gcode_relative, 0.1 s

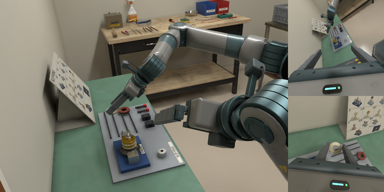R 670 -486 150, 60 -39 -69, -55 -84 0, 55. L 615 22 348, 2 -82 -57, -88 25 -40, 128. Base. Camera 863 439 685, -30 -83 -47, -92 38 -8

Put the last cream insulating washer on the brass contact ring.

T1 G91 G1 X-0.8 Y15.8 Z-0.1 A0.0 B-0.2 C-6.8 S44.8
